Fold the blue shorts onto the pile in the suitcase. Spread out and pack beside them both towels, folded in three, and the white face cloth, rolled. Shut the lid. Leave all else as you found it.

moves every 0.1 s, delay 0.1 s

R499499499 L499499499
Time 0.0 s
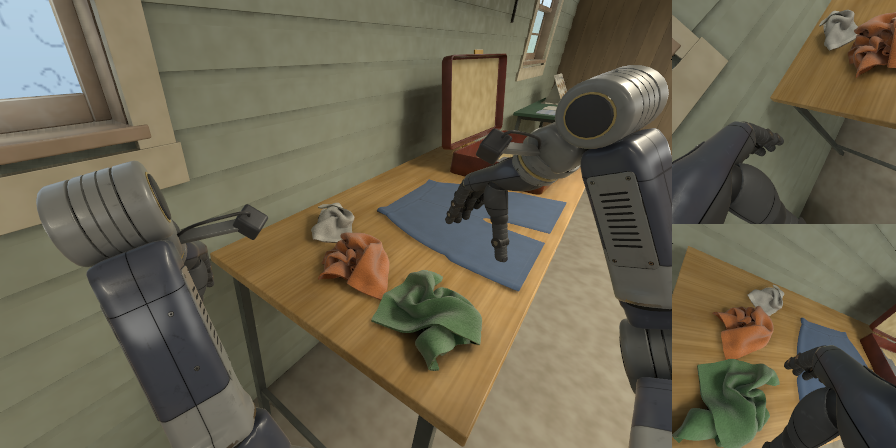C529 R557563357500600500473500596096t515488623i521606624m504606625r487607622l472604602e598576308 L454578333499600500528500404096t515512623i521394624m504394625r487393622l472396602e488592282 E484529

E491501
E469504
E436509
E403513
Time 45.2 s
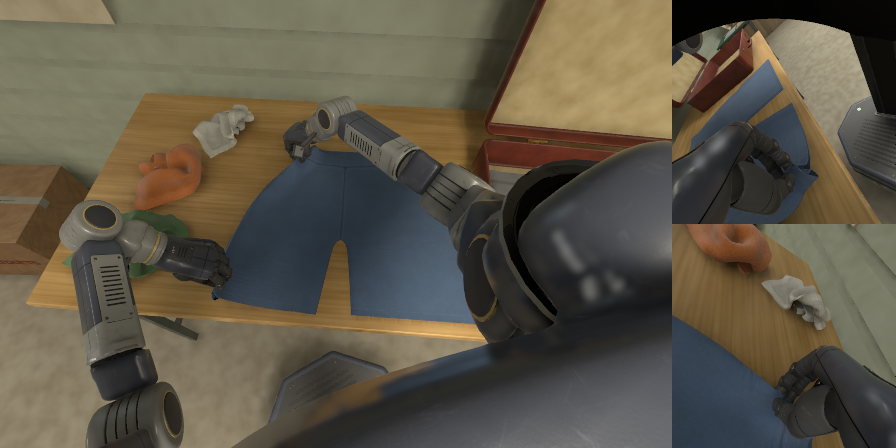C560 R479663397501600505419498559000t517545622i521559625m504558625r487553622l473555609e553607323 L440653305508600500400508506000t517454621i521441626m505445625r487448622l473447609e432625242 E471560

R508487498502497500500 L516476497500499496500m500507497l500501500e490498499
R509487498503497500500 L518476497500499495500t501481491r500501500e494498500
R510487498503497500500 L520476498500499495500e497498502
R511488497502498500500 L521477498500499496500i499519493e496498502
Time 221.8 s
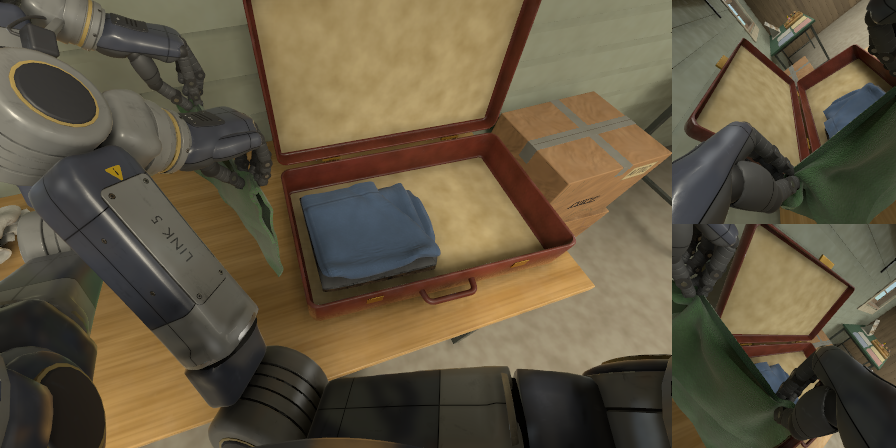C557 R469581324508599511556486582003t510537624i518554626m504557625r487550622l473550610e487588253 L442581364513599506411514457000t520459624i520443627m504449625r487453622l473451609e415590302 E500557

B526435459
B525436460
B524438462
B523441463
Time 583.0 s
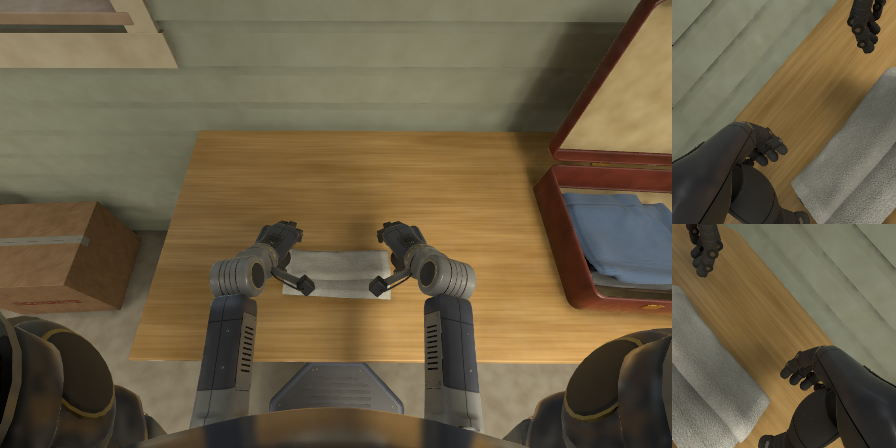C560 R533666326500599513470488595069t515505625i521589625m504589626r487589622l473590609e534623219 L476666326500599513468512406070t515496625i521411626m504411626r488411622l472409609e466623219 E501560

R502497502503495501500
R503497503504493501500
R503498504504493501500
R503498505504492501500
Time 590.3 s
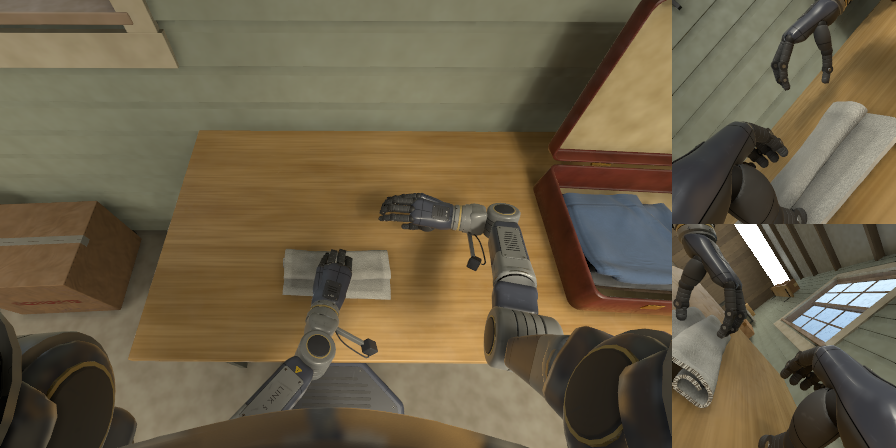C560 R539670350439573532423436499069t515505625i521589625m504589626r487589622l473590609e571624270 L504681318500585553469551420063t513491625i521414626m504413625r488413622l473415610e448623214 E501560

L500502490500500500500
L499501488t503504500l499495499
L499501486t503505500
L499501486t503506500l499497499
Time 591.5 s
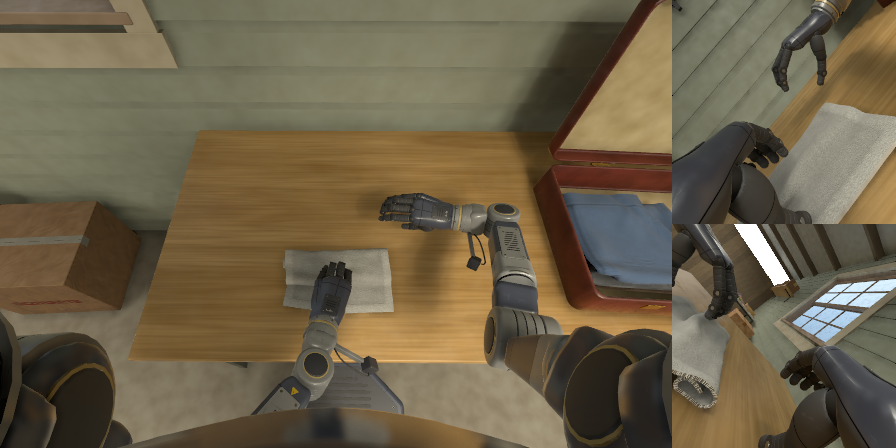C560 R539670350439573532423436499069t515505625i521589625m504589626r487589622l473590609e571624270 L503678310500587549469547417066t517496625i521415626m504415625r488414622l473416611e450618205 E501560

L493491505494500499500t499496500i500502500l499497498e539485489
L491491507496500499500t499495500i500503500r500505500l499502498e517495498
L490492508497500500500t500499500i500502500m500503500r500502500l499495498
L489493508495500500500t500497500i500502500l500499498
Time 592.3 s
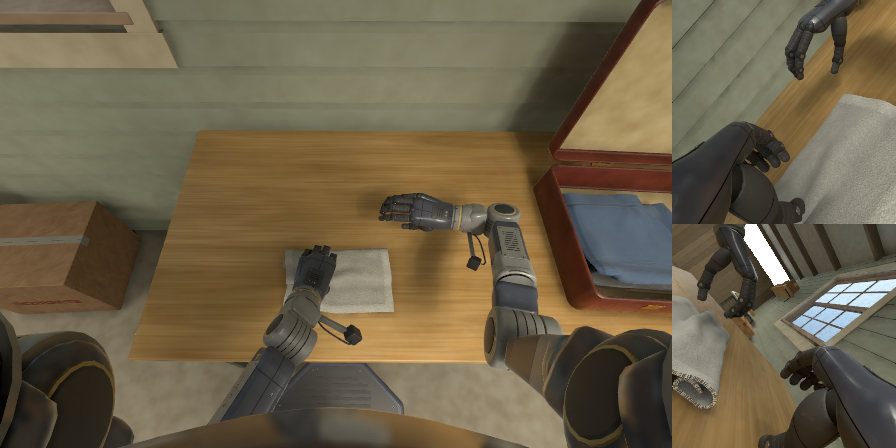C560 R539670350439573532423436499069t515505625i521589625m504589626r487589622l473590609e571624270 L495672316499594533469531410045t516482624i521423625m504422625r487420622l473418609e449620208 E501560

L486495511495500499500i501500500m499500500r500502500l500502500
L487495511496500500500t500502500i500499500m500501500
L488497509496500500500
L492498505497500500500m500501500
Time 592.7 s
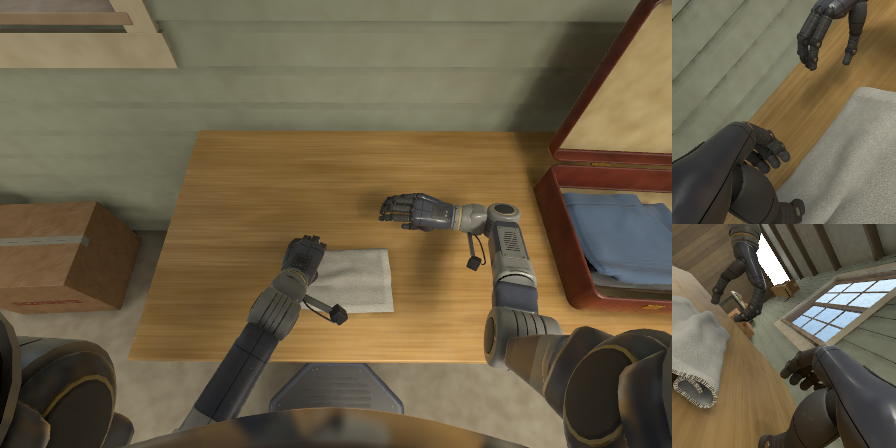C560 R539670350439573532423436499069t515505625i521589625m504589626r487589622l473590609e571624270 L489670321500597526469524408046t515483624i521423625m504422625r487422622l473420609e445623215 E501560

hold
L499499500
hold
Rt500499500i500499500
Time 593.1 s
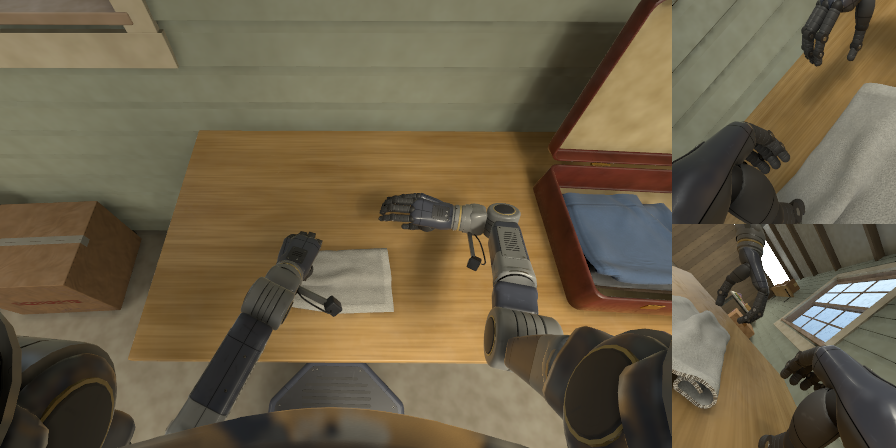C560 R539670350439573532423436499069t515505625i521589625m504589626r487589622l473590609e571624270 L487669323500597523468522408045t515483624i521423625m504423625r487423622l473421609e444624217 E501560

R499498497499502499500t500500499 L499500500
R499496494498504498500t500501500m500499500r501499500l500501500 L498500501
R498495492498506497500t500504500i500497500 Li500501500
R498494492497507497500t500502500i500499500m500498500r500498500l500499500 L498499501499500500500
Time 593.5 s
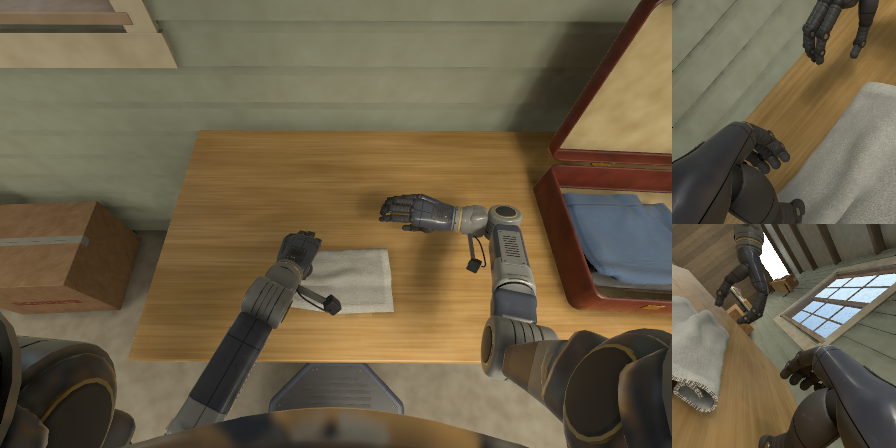C560 R539669349442574533422438503068t515505624i521588625m504589626r488589622l473591609e570626267 L486669323500597523469522408045t515483624i521423625m504423625r487423622l473421609e444624217 E501560

R498494491497508497500t500505500i500498500 L498500501
R498495491497509496500t500501500m500498500r500498500l500498500 L498500502r500501500l500501500
R497495491496510496500 L498500502499500500500t500499500m500501500
R497495491496510496500t500499500i500498500m500498500r500498500l500498500 L497500502t500500501m501500500
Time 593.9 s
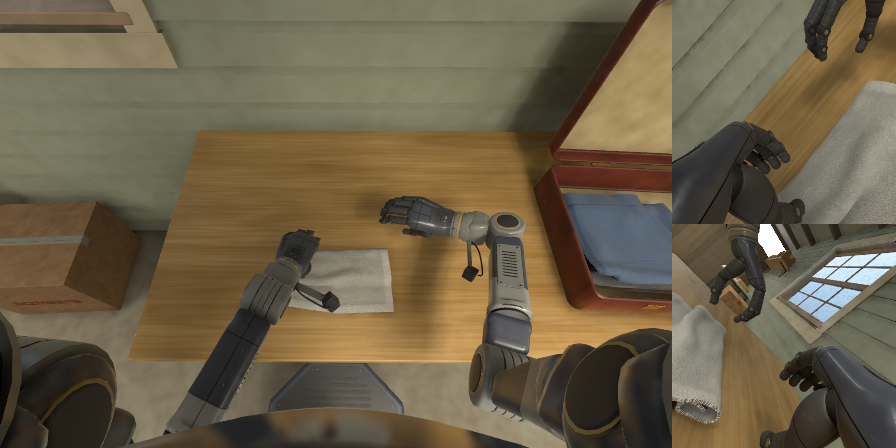C560 R539667346451579536420443516063t515509624i521586625m504587626r487587622l473588609e564629257 L486670324500598522469521407045t515483624i521424625m504423625r487423622l472421609e444625218 E501560

R496495490496511495500t500504500i500498500 L497500502t500495500i500502500m500501500
R496496489495511495500t500502500i500498500m500497500r500498500l500498500 L498501502499500500500t500499500i500501500
R495496489495512495500t500504500i500498500m500498499 L498501502
R495497490495512495500t500501500i500498500m500497500r500498500l500498500 L497501502499500500500t500501500r500501500l500501500
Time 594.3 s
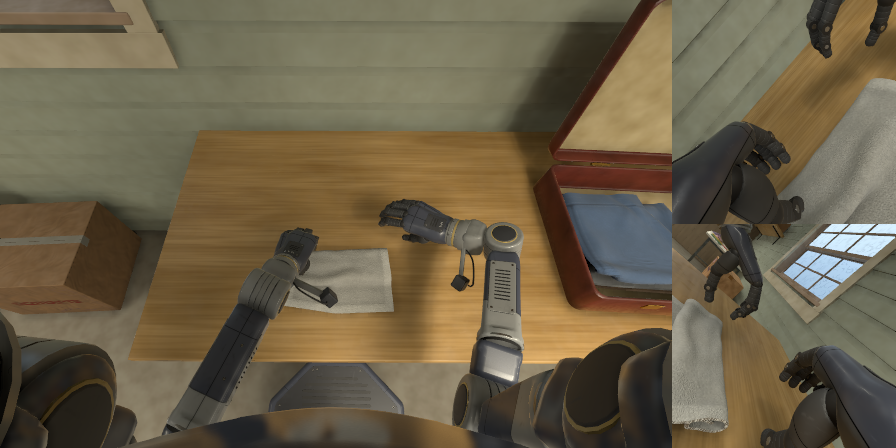C560 R538665342463585537420450534058t515511624i521584625m504584626r488585622l473586609e557631246 L485670326499598520469519407041t515481624i521425625m504424625r487423622l472421609e445625220 E501560

R494498490495513495500t500504500i500498500m500499500r500498500 L497501501
R494498490495513494500t500501500i500497500m500498500r500498500l500498500 L498501501499500500500t500499500l500501500
R493499489494514495500t500505500i500497500r500497500 L498501501498500500500m500501500
R492501490494514497500t500501500m500497500l500497500 L498501501m501500500r500501500l500501500
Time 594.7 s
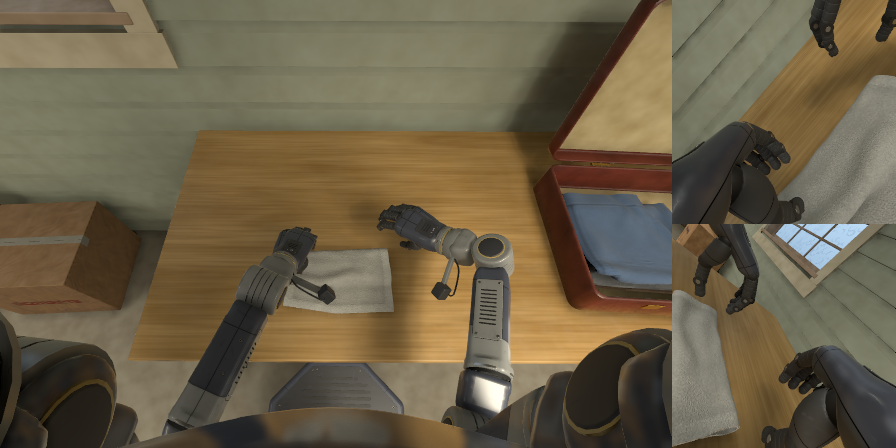C560 R536665338478590536425460553053t515513624i521581625m504582625r488583622l473584609e549630236 L484671327499598518469517407042t515481624i521425625m504424625r487424622l472422609e445626221 E501560

R490503490494514498500t500505500i500497500m500498500r500497500e484494480 L499501501499500500500i500501500m500501500
R489504490493515499500t500501500m500498500l500497500 L499501500i501500500m500499500
R488505490493515499500t500503500i500498500r500497500 L499501499t500495500i500502500m500501500
R487507489493515498500t500510499i500495500m500497500r500496500l500497500 L499501499t499500500i501500500m500499500
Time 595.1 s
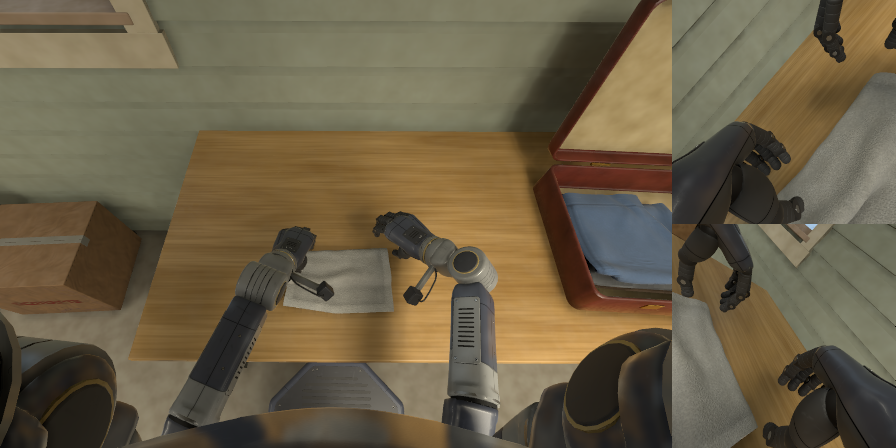C560 R532667333487594530439468573047t515517624i521578625m504579625r488579622l473580609e543628227 L483671327499599517469516406041t515481624i521425625m504425625r488425622l472423609e445626223 E501560

R487508490493515498500t500501500i500499500m500499500 L499502499t500501500i500501500m500501500
R488508492494515498500t500506499i500495500m500497500r500497500l500497500 L499502499t500501500m500501500r500501500l500501500
R491508494494514498500t500497500i500499500 L499502499499500500500
R493509496494514498500t500502500i500499500m500499500r500498500l500498500 L499503499m500501500
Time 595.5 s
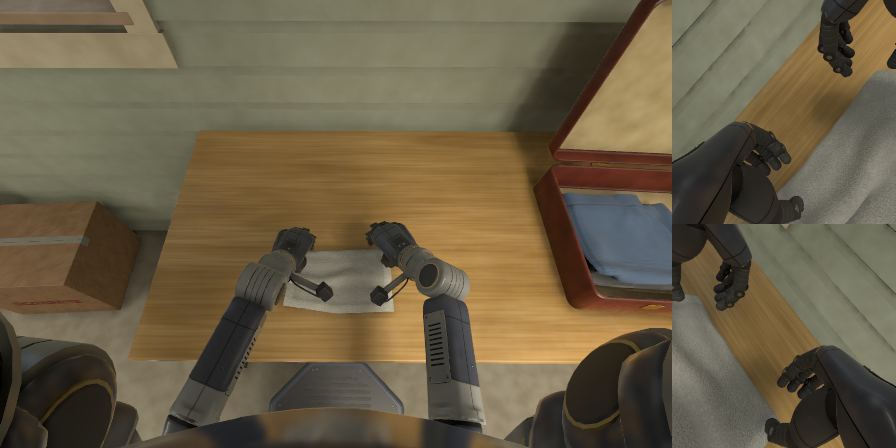C560 R527670330496597523456478587038t515523624i521574625m504577625r488575622l473577609e538625220 L483672327499599517469516406039t515480624i521426625m504426625r488426622l472424609e445626222 E501560

R496509498495511499500t500497501m500497500 L500504499
R498509499497507499500 L500504499
R500509499498504499500t500498500 L500505499
R500509498e496499501 L500507499
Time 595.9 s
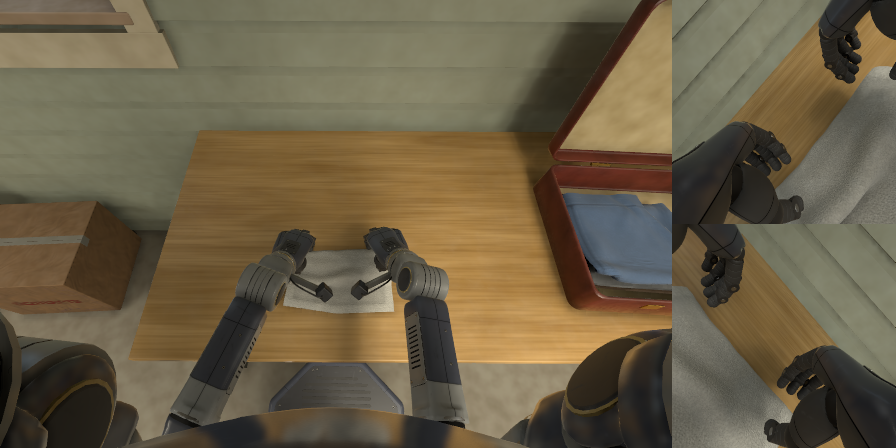C560 R526675329501599516470485594038t515520625i521574625m504573625r488574622l472576609e533623220 L483675327499599516469515406038t515480624i521426625m504426625r488426622l472424609e445626223 E501560

R500509499e498500501 L500509499
R500510499e500501502 L500510499499500500500
R501510499 L500510500
R501510499499500500500 L500510500
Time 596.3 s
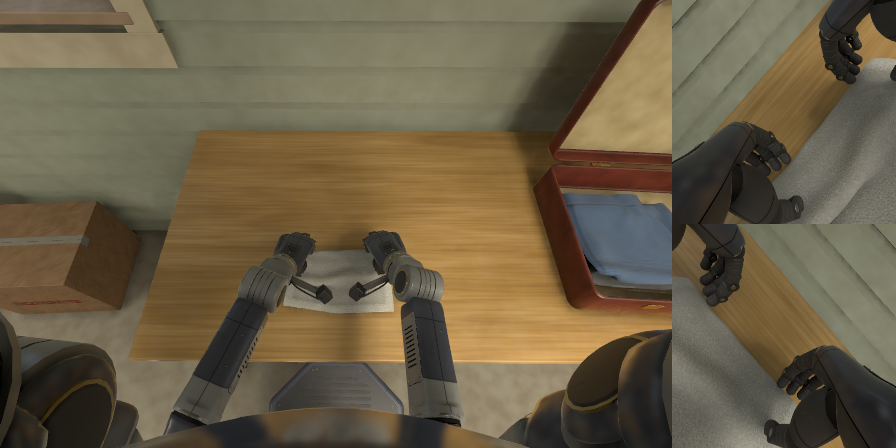C560 R526679329501599516470485594039t515520624i521574625m504573625r488574622l472576609e532623220 L483678327499599515469514406038t515480624i521426625m504426625r488426622l472424609e445626223 E501560

R500509499 L500509499
R500508499 L500509499
R500507499 L500508499
R500506499t500502500i500497500m500498500r500498500l500498500 L500507499t500498500i500502500m500502500r500502500l500502500
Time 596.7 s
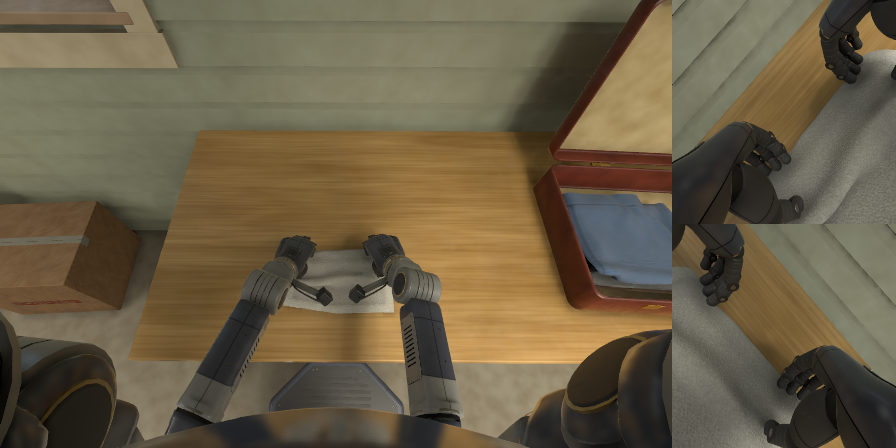C560 R526683329501599515470486594038t515520624i521574625m504573625r488574622l472576609e533624221 L483683327499599515468514406038t515480624i521426625m504426625r488426622l472424609e445627223 E501560

R500504500t500507499i500496500r500494500l500494500 L500504500t500493499i500503500r500505500l500506500
R500501500501500501500t501516497i500492499m500496499 L500502501501500500500t501485497i500507499m500504499r500505500
R500501501502500501500t502525493i500487497m500493498r500495500l500495500 L500501501502500500500t502476493i499513497m500506498r500505500l500504500
R500501501502500500500t502525492i499486496m500492498r500496500l500496500 L500500501502500500500t503475492i499515496m500508498r500504500l500503500
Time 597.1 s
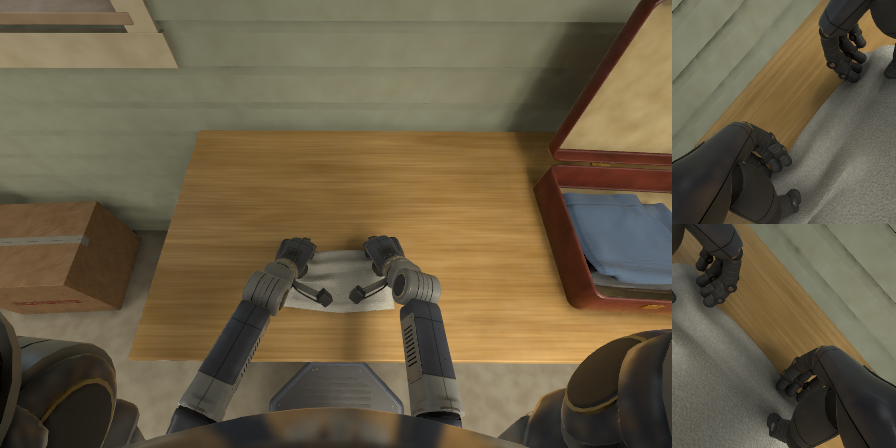C560 R526684329500599516470485594023t516531623i521568625m504570625r488568622l472570609e534624222 L483685328500599516468515406024t515469623i521431625m504430624r488431622l472429609e446627224 E501560

R501500501502500499500i499489497m500493498r500496500l500496500 L500500500502500500500t502483494m500507499r500504500l500504500
R501500500502500500500t501509497m500495499r500496500l500496500 L500500500502500500500t501488496i500510498m500506500r500504500l500504500
R501500501502500500500t501507498m500496500r500496500l500496500 L500500501502500500500t501490496m500505499r500504500l500504500
R501500501502500500500t501510497i500490498m500495500r500496500l500497500 L500500501502500500500t501488495i500511497m500506498r500504500l500504500
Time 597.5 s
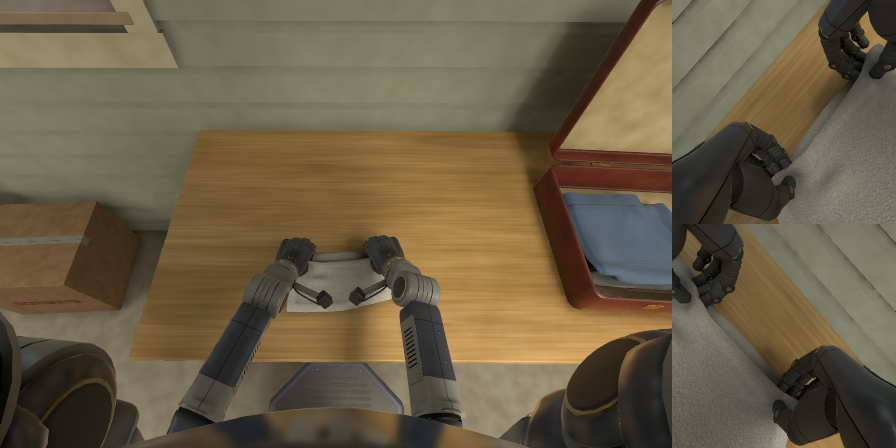C560 R526684330500598519470482594006t517542620i520563624m504564624r488563622l472565609e535624221 L483685328500598519468518407007t517458620i521437624m504436624r488436622l472434609e446627224 E501560

R500500501502500500500t501511496m500495499l500497500 L500500501502500500500t501488496i499511497m500506499r500504500l500504500
R500501501502500500500t501513494i500488496m500494498r500497500l500497500 L500501501502500500500t501487495i499512497m500506499
R501501501502500500500t501514494i499488496m500493498r500497500l500497500 L500501501502499500500t501484493i499514496m500507498r500502500
R501500502502500500500t501513495m500494498 L499500501t501485494r500503500l501502500
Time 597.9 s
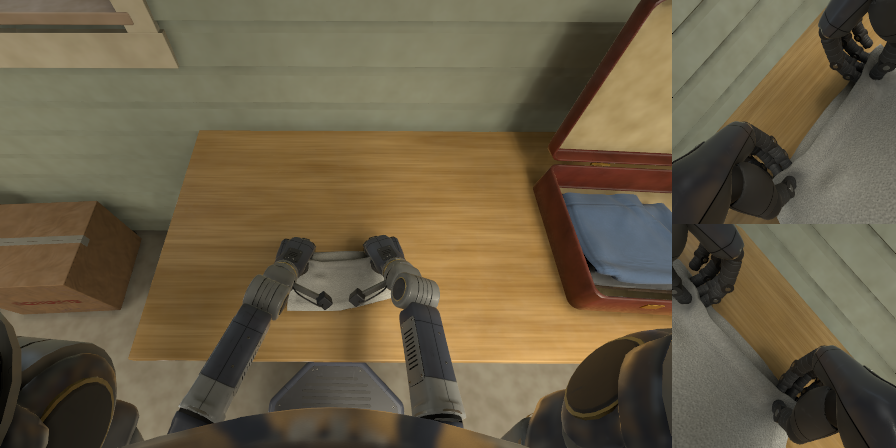C560 R525684331500598522470479593005t517542620i521562624m504562624r488560622l472561609e535624221 L483685329500598522468521407006t517458621i520437625m504437625r488440622l472438609e446626223 E501560

Rt501512496i500489497 L499500501501500500500t501487495i500513496
Rt501511496i500489497r500499499l500499500 Lt500489496i500512497l500502500
Rt500509497i500490497m501495499r500498499 Lt500491497i500511497m501505499r500502499
Rt500506498i499491498l500498500 Lt500493498i500509497l500501500
Rt499504499i500492498m500496499 Lt499495499i500508498l500501500
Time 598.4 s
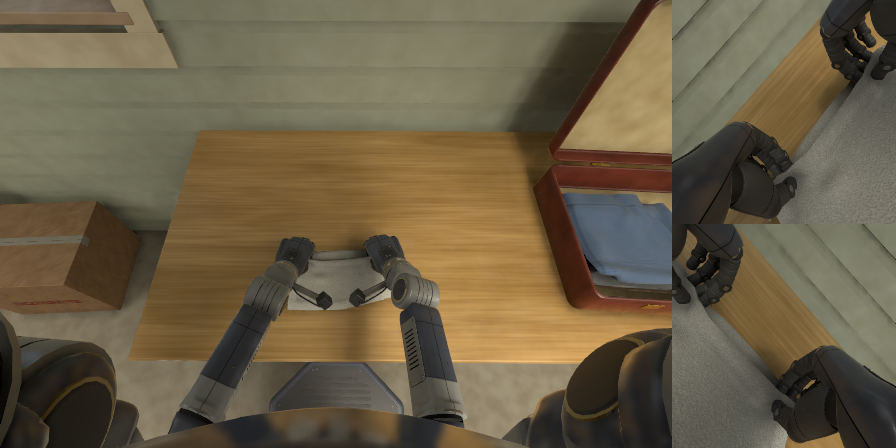C560 R526684331500597523470478593005t517542621i521562625m504561625r488557621l472559609e536624221 L483685330500597523469522408006t517459622i521438625m504438625r487442622l472441609e446626223 E501560

Rt499502499i500493498m500497499r500499500 Lt499497499i500507498m500503499r500502500l500501500
Rt499502500i500494498 Lt499498500i500506499
R500501499t499500501i499496499m500498500r500501500l500501500 L500501498t498500500i500505499m500502499r500499500l500499500
R500501498499500500500t498494502i499500500m500501500r500505500l500506500 L500501497499500501500t498505501i500501499m500499499r500495500l500495500
R500501497498500500500t498490502i500503500m500504500r500508500l500508500 L500500497498500501500t498509502i500498500m500497500r500492500l500492500
R500500496498500500500m500503500 L501500497497500500500t498509501
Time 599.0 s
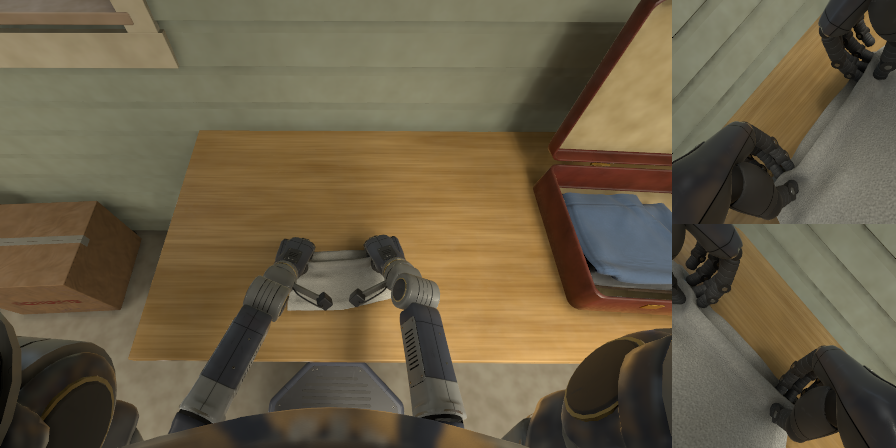C560 R526684331500597522470479593010t516537623i521562626m504562625r488559621l472561609e535624221 L483685329499597522469521407011t516464623i521437626m504437625r487440622l472438609e446626223 E501560

R500500496498500500500t499488501i500506500m500506500r500507500l501507500 L501500497t499511501i499495500m500495501r500493500l500493500
R500500496497500500500i500504500m500504500r500503500l501503500 L500499496498500500500t499508500i499497499m500498500r500497500l500497500
R500499496497500500500t499487500i500508500m500508500r500506500l500506500 L500498496497500500500t499512500i500492499m500495500r500494500l500494500
R500498497497500500500t500491500i500505500m500505500r500503500l500503500 L500498497497500500500t500509501i500495500m500498500r500498500l500497500
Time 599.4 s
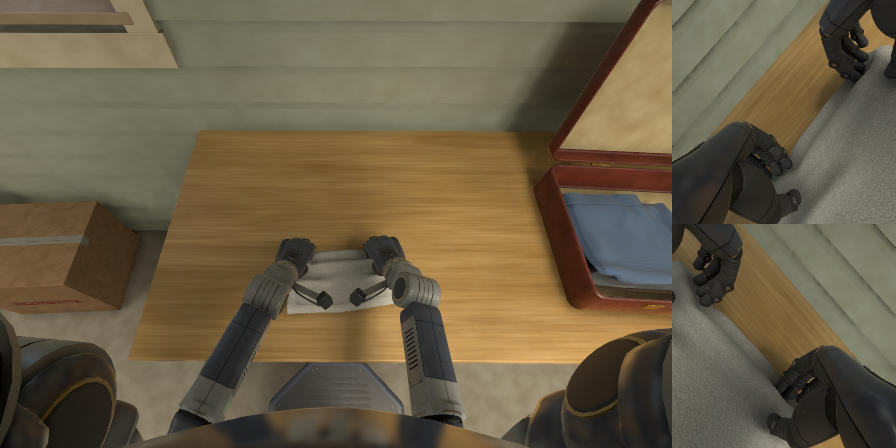C560 R526684330500598519470482594026t515526624i521568625m504568625r488567621l473569609e535624221 L483684328499598519469518407026t515474624i521433625m504433625r487433622l472431609e446626223 E501560

R499497498497500500500t500488499i500509499m500506500r500507500l500507500 L501497499497500500500t500511500i500491500m500494500r500494500l500494500
R500496499497500500500i500505500m500503500 L501496499497500500500t500508500i500496500m500495500
R500493499497500500500t500496500i500503500m500503500r500505500l500505500 L500493499497500500500i500497501m500494500r500495500l500495500
R500490499497500500500t500500501i500501500m500504500r500505500l500505500 L500490500497500500500t501501500i500498500m500495500r500495500l501495500
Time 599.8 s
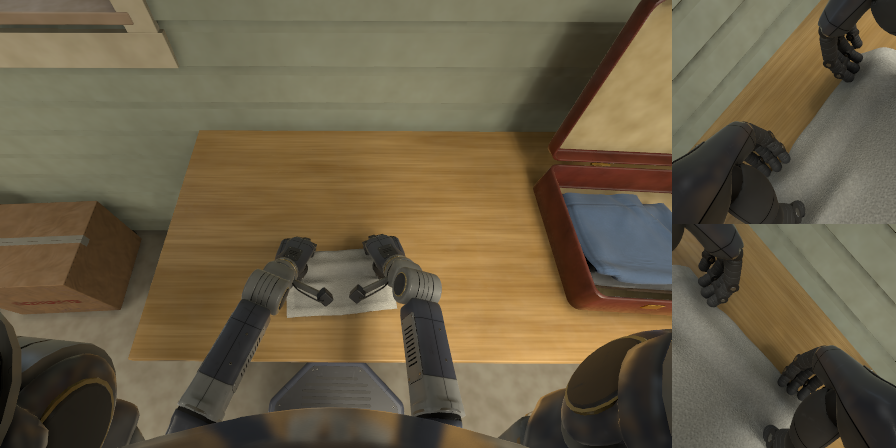C560 R526683329501599514470487594046t514514623i521576625m504574625r488574621l473576609e534624221 L483683327499599514469513406045t514486624i521425625m504427625r487427622l472425609e446627224 E501560

R500489500497500500500t501502501i500501500m500503500e497500504 L500488500497500500500t501498500
R500488500497500500500t501499500i500504500m500505500r500505500l500505500 L500488500497500500500t501500500i500496500m500496500r500495500l500496500
R500489500497500500500t500498500i500504500m500504500r500504500l500504500 L500489500498500500500t500502500i500495500m500496500r500495500l500495500
R500490501498500500500 L501490500498500500500t500502500i500497500r500497500l500497500
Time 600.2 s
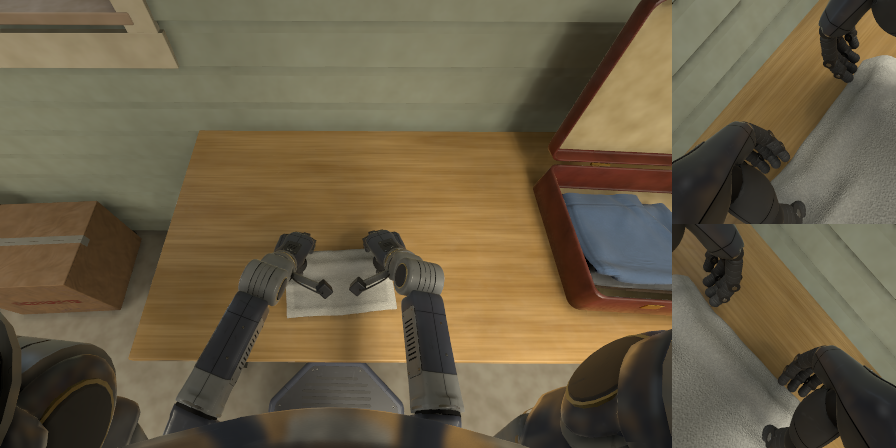C560 R526678329501600509470491595050t515514624i521579625m504579625r487579621l472582609e533624223 L483678327499600509469509405049t515486624i521421625m504422625r487421622l472419609e446627226 E501560

R501492501498500500500t500495500i500505500m500505500r500505500l500505500 L501491501498500500500t500505500i500495500m500495500r500495500l500495500
R501492502498500500500t500497500i500503500m500503500r500503500l500503500 L501492502498500500500t500503500i500498500m500497500r500498500l500498500
R500493502t500494500i500506500m500506500r500506500l501503500 L500493502498500500500t500506500i500494500m500494500r500494500l501497500
R500494502499500500500t500498500i500502500m500502500r500502500l500502500 L500494502t500502500i500498500m500497500r500497500l500498500
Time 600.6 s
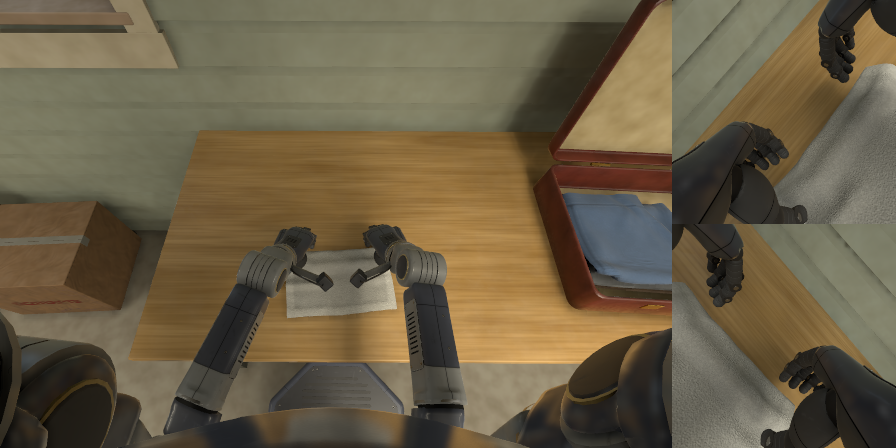C560 R526675330501600506470494595059t515510624i521583625m504584625r487584621l472586609e535625225 L483675328499600506469506405058t515490624i521417625m504417625r487416622l472414609e446628228 E501560

R500495502499500500500t500495500i500505500m500505500r500505500l501502500 L500495502499500500500t500505500i500495500m500495500r500495500l500497500
R500496501499500500500 L500496501
R500497501499500500500l500502500 L500497501499500500500l500497499
Rl499503499 L500499500
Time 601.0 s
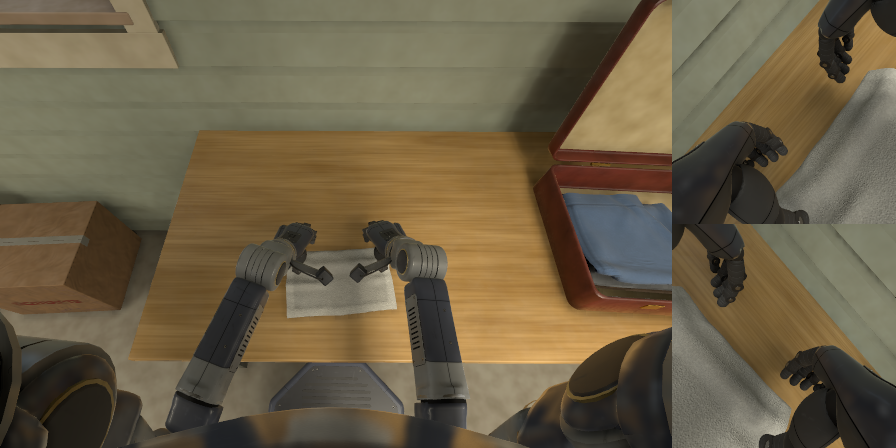C560 R526673331501600504470496595069t515505624i521589625m504589625r487589621l473590609e537627227 L483673329499600504469504405069t515495624i521411625m504411625r487411622l472410609e446629230 E501560

hold
hold
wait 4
R500499498
L500499498
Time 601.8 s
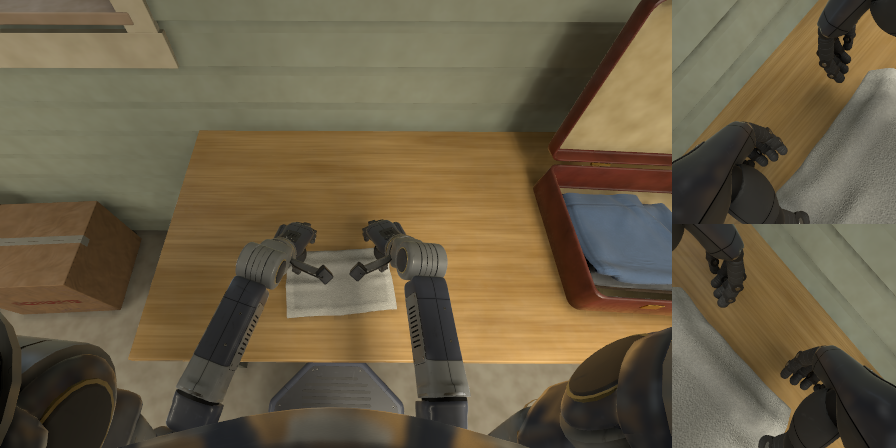C560 R526673331501600504470496595070t515505624i521589625m504589625r487590621l473589609e537627227 L483673329499600504469504405069t515495624i521411625m504411625r487411622l473411609e446629230 E501560

hold
hold
R500503500 L500502500
R500506501l500502499 L500505501
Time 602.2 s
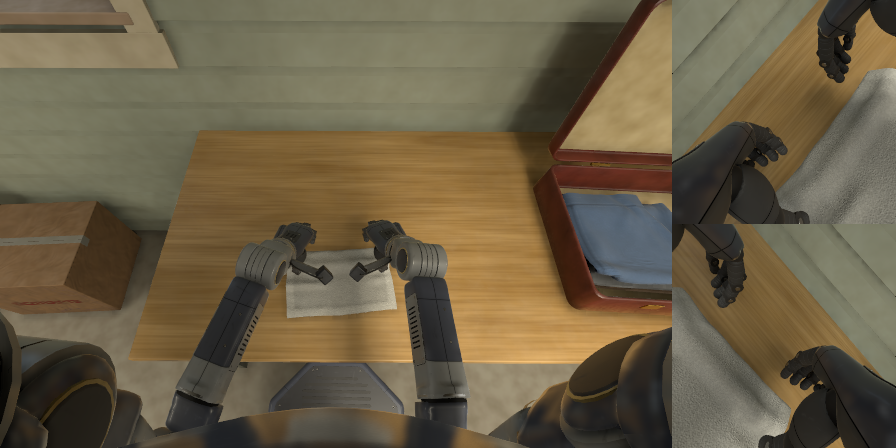C560 R526673331501600504470496595070t515505624i521589625m504589625r487590621l473589609e537627227 L483673329499600504469504405069t515495624i521411625m504411625r487411622l473411609e446629230 E501560

R500507501499500500500 L500508501499500500500
R501509501 L500509501
R501510502499500500500l499503499 L500510501499500500500
R500511502498500500500 L500511501499500500500
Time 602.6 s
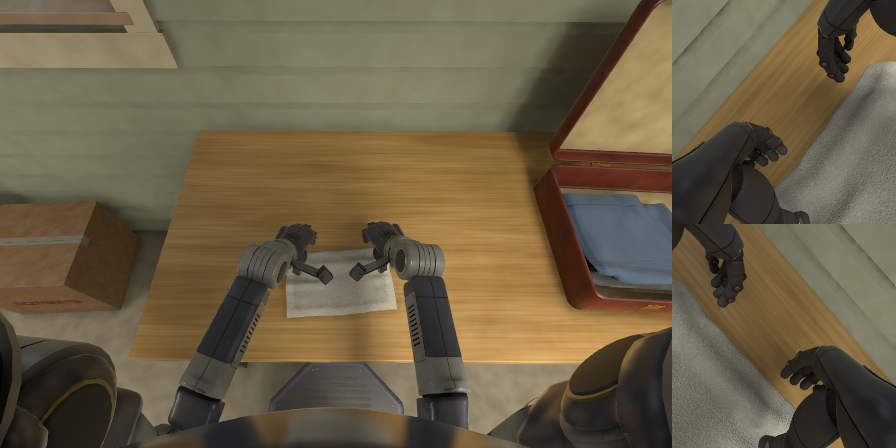C560 R526677331501600503470498595070t515504624i521589625m504589625r487590621l473588610e539627228 L483677329499600503469502405069t515495624i521411625m504411625r487411622l473411609e446629231 E501560

R500511502 L500512501498500500500
R500512501499500500500t500501500i500499500m500499500r500499500 L500511501t500499500
R500511501499500501500 L500510501499500499500
R500509501499500501500 L500509501
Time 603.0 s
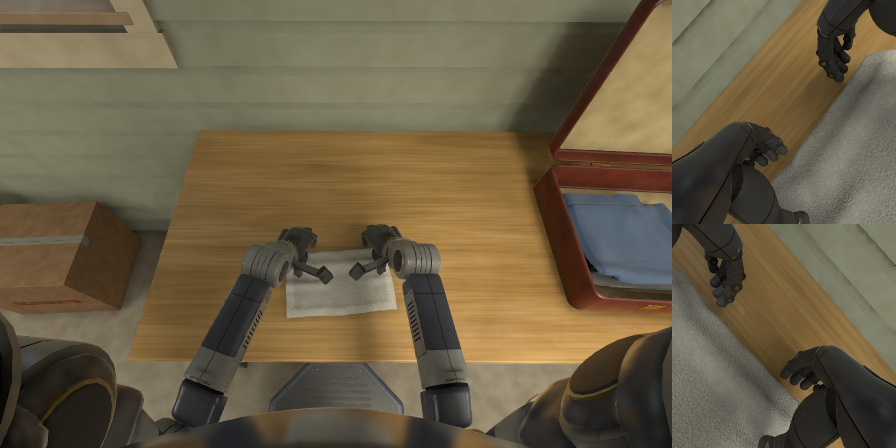C560 R526682332501600500470500595069t515505624i521589625m504589625r487589621l473588609e542628231 L483682330499600500469500405069t515495624i521411625m504411625r487411622l473411609e446629233 E501560

R500507501499500500500 L500508501499500500500
R500506501t500504500i500497500m500496500r500497500l500499500 L500506500t500497500i500504500m500504500r500504500l500502500
R501503500t500507500i500495500m500498500 L501503499t500492500m500502500
R500501498t500503500m500497500r500497500 L501501498t500497500i500503500m500503500r500502500
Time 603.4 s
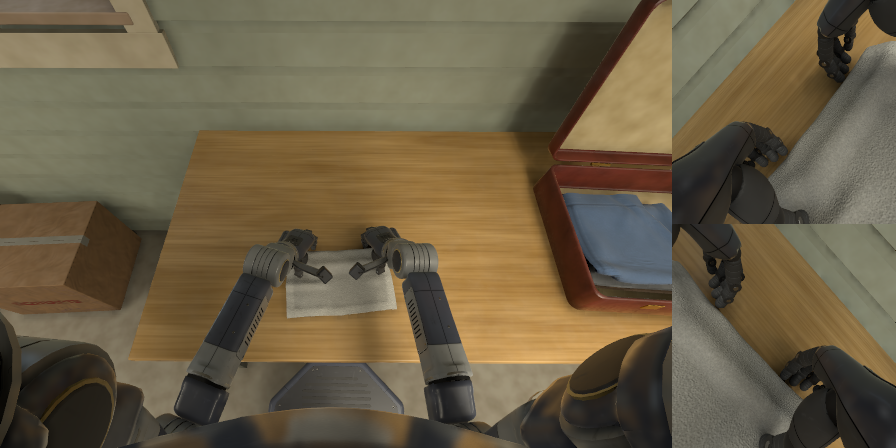C560 R526685333500600499470501595065t515507624i521587625m504586625r487587621l473586610e544629233 L483685331500600499469499405065t515493624i521413625m504413625r487413622l473414610e447629234 E501560

R499500497t500504500r500493500l499498499 L500500497m500501500r500506500l499501499
R500500497t501512499i500493500m500495500r500493500l499497499 L500500497t501490500i500506500m500504500r500506500l499502499
R500500497t501505500i500495500m500495500l499499499 L500500497t501478497i500512499m500507499
R500500497t500504500i500495500m500495500r500495500l499499499 Lt502469494i500517498m500510498r500503500l499502498
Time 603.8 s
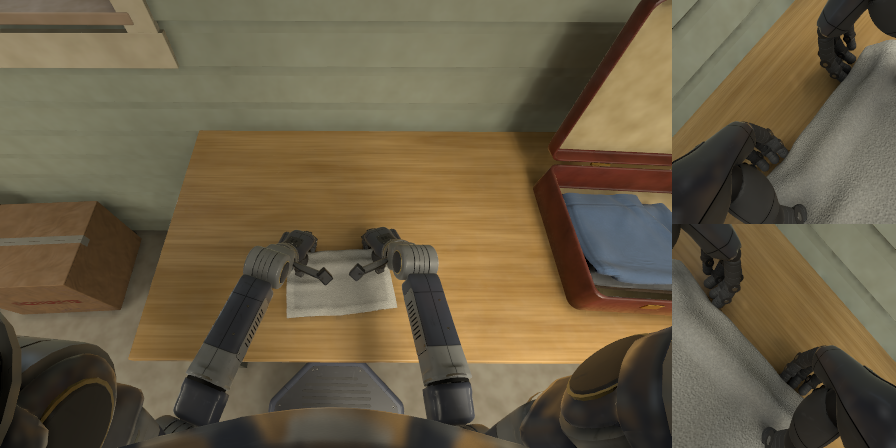C560 R526685332500600499470501595051t515515624i521580625m504583625r487580621l473581610e543629232 L483686330500600499469499405053t515486624i521418625m504416625r487419622l473419611e447629234 E501560

R500500497t500503500i500495500m500495500r500495500l500497499 L500500497t502473493i500517497m500512498r500507500l499505499
Rm500495500r500495500 Lt502481494i500514497m500511498r500510500l500508499
R500500497t500503500i500495500m500495500r500495500l500495500 L500499497t501490497i500510498m500510499r500510500l500510500
R500500497t500503500i500496500m500495500r500495500l500494500 Lt500493498i500509499m500508500r500508500l500508500
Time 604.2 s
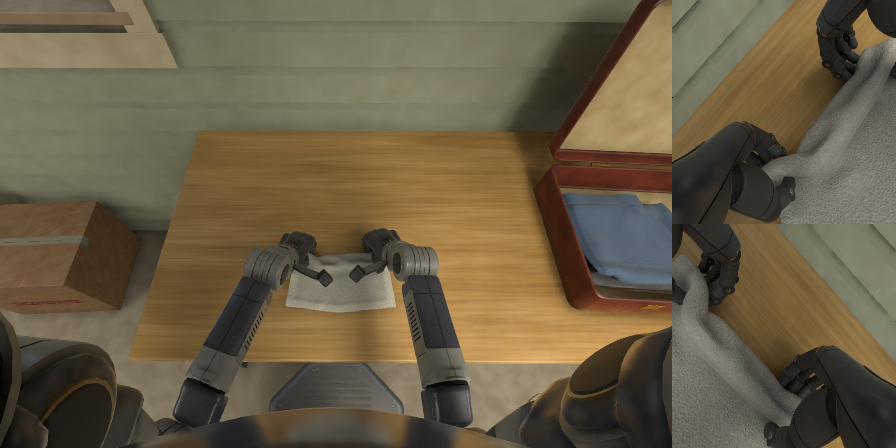C560 R526685332500600499470501595043t515518624i521575625m504576625r487574622l473579609e542628231 L483686329500600499469499405010t517458619i521435623m504430623r487428622l473426609e446629233 E501560

R500500497t501503500i500496500m500495500r500495500l500494500 L500499497r500506500l500506500
Rt501507500i500496500m500495500r500495500l500494500 Lt500491497i499510498m500505500r500505499l500505500
R500500497t501509500i500496500m500495500r500495500l500495500 L500500497t500488496i499512497m500505499r500505499l500504500
Rt501503500i500495500m500495500r500496500l500495500 Lt500489496i500511497m500505499r500504500l500504500
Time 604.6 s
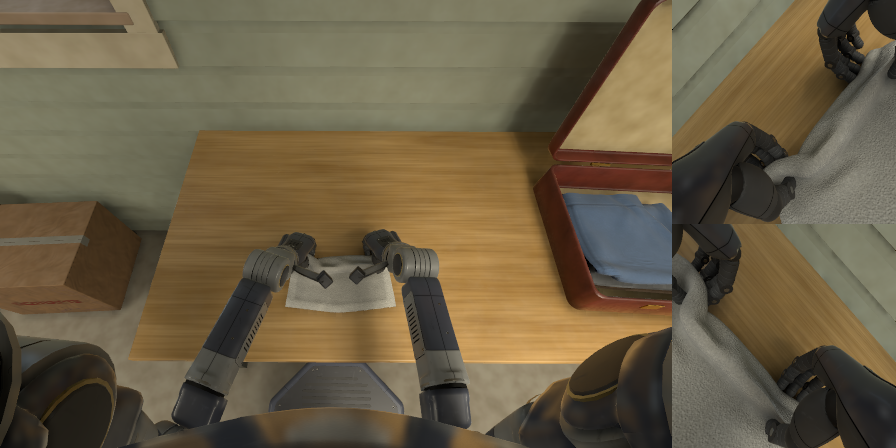C560 R526685331500600499470501595031t515524624i521570625m504570625r488567622l472570609e541628230 L483685328500600499469499405006t517458620i520437624m504437624r487436621l472435609e446629232 E501560

R500500498t500504500i500495500m500495500 L500500498t500492498i500510498r500504500l500503500
Rt500504500i500496500m500496500 Lt499496499i500508498m501503500l500503500
Lt499499500i500506499m501502500r500503500
Rt501507499i500495499m500497499r500495500l500495500 Lt499502501i500505499l500502500
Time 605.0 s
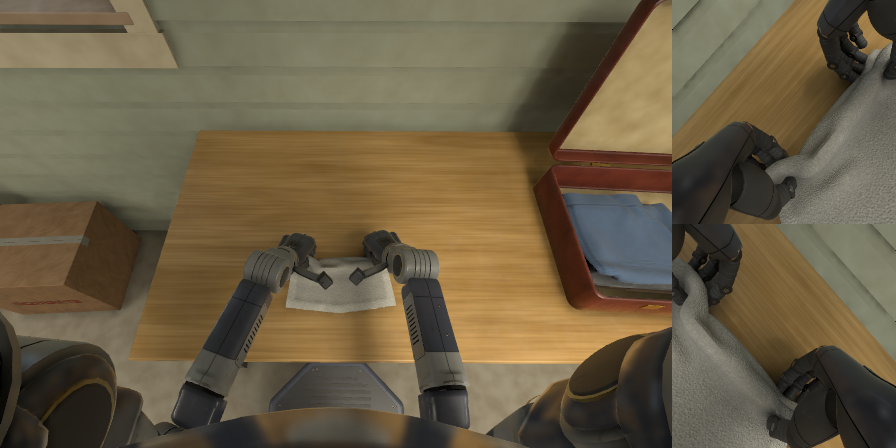C560 R526685330500600499470501595025t515526624i521566626m504565626r488565622l472567609e541628230 L483685328500600499469499405006t517459621i521437625m504438624r487440622l472438609e446629232 E501560

Rt502517495i499489497m500494498r500494500l500494500 Lt498503501i500504499m500501500
Rt502522493i499487496m500493498l500495500 Lt498504501i500503499
Rt501516495i500491497r500497500l500497500 Lt498504502i500502500m500500501r500501500
Rt500510498i500495499m500497500r500498500 Lt499503501i500501500
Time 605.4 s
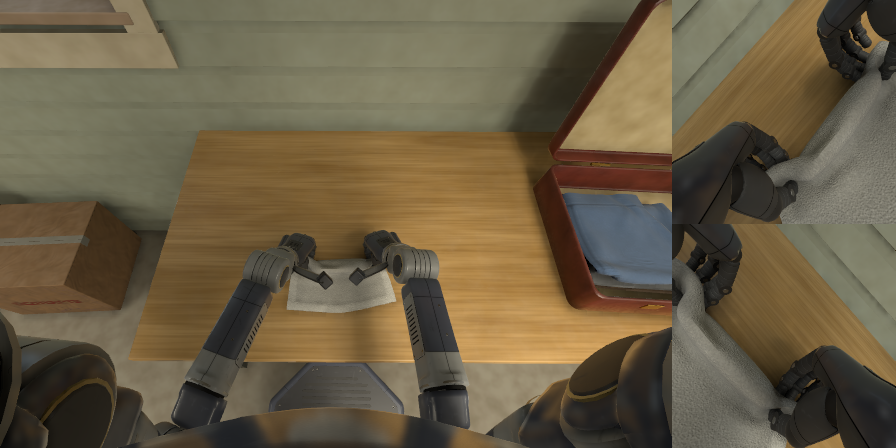C560 R526685330500600499470501595012t517534623i520560624m504561624r487560622l472561609e541628230 L483685328500600499469499405010t516464623i521438625m504438625r487441622l472440609e446629232 E501560

Rt499505499i500497500m500499500r500498500l500498500 Lt499502501m500499500l500501500
Rt499503499i500497500r500498500 Lm499500500r500502500
R500500499t498501500i500497500r500497500l500498500
Rt498501500i500497500m500499500 L500499500t500502500r500499500l500499500
R500499498t498500500i500498499 Li500499500r500496500l500496500
R501498497i500498499l500499500e494498498 L500497501t500503500m501499500r500494500l500494500
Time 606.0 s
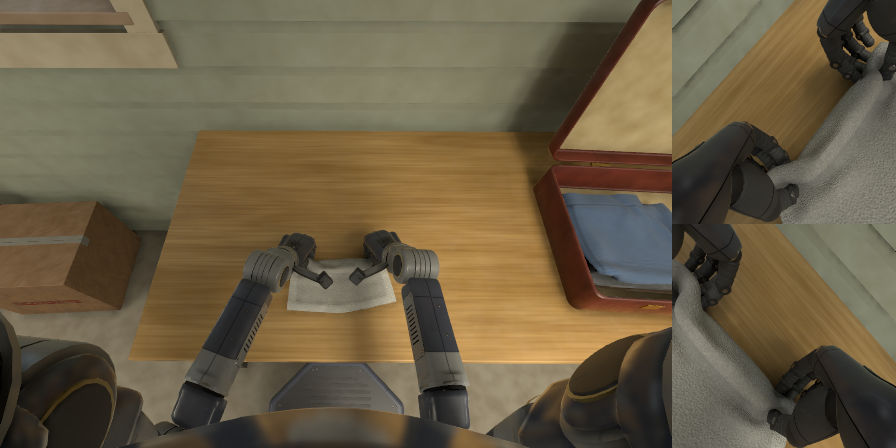C560 R526685330500600499470501595015t516531624i521561626m504561625r487556622l472558609e540628230 L483685328500600499469499405014t515467624i521438625m503438625r487442622l472440609e446629232 E501560

R501497497 L501496501t499502501m501500500
R500495498i500499500r500501500l500502500 L501495502
R500494498t499501500i500501500m500502500r500505500l500506500 L501495502i500499500r500501500l501501500
R500494498t499500500i500502500m500503500r500508500l500508500 L500493502t501494499i500502500m500502500r500506500l501506500
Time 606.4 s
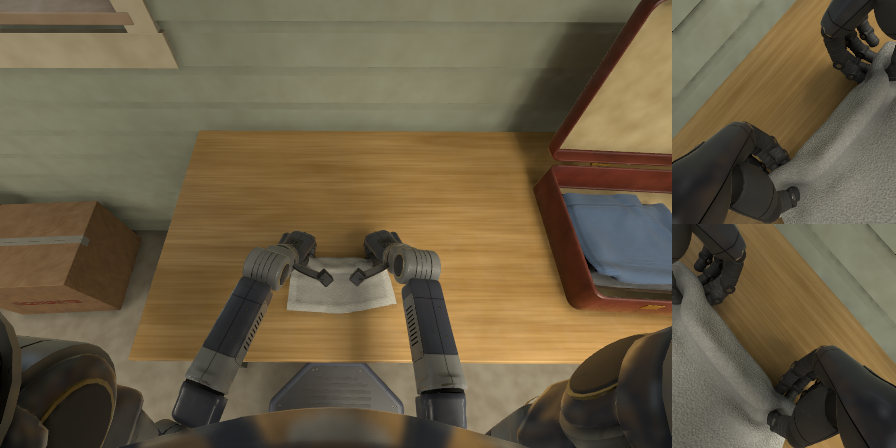C560 R526683329500600499470501595017t516530624i521562625m504561625r487558622l472560609e538627229 L483684329500600499469499405017t515469625i521437625m504438625r487437622l472435609e446629233 E501560

R500493499501500500500i500502500m500503500l501507500 L500492501501500500500t501490497i500505499m500503499
R501490500503500500500 L500490502503500500500
R501488500504500500500 L500489501504500500500t500496499l500502500
R500486501505500500500 L500486501505500500500t500499500i500501500
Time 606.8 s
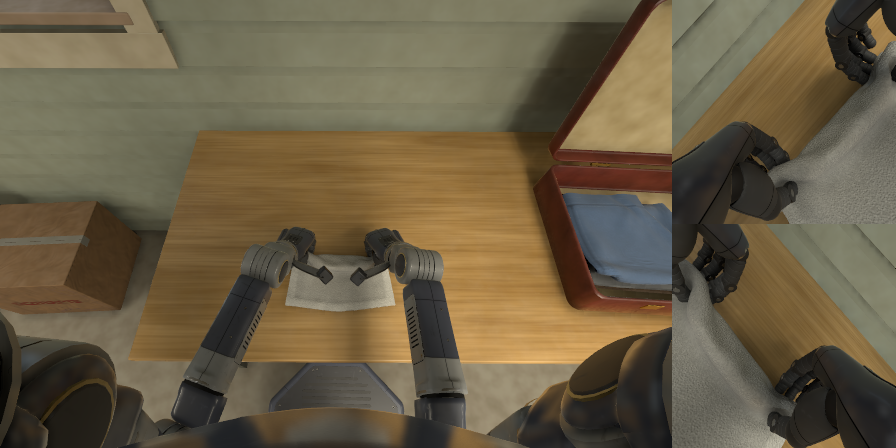C560 R526679330500600503470498595020t515529624i521564625m504564625r487564622l473567609e537626227 L483680330500600503469502405008t515463623i521440625m504440625r487443622l473441609e446629232 E501560

R500484502505500500500 L500483501505500500500t500501500i499500500
R500481503505500500500i501500500 L500482502505500500500t500501500r500501500l500501500
R500480503505500500500t500501500 L500481503505500500500
R500481503506500500500 L500480503506500500500t500501500
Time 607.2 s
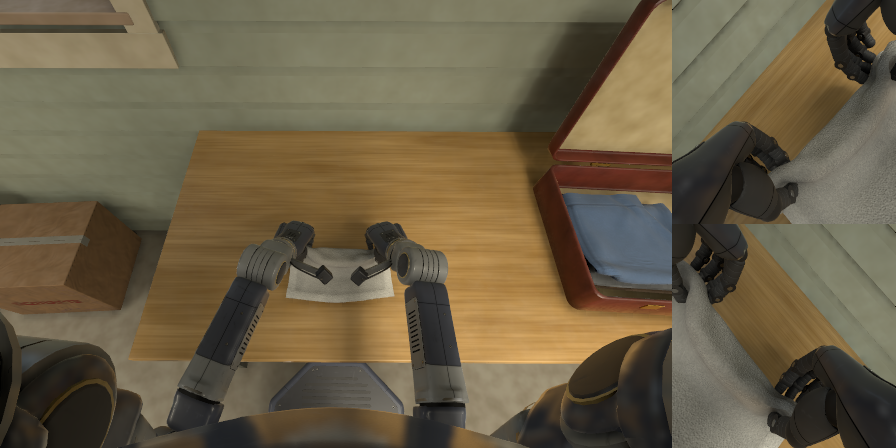C560 R526673331500600509470491595021t515529624i521565626m504564625r487564622l473567609e536626226 L483673332500600509469509405010t515465623i520439625m504440624r487443622l473442609e446629230 E501560

R501481504506500500500i500499500 L500480503506500500500t500501501m500500501
R501482506507500500500 L500482504507500500500i501500501
R500483507508500500500t500501500 L500483506508500501500
R500482509509500500500e497499498 L500483510509500501500r500501500l500501500
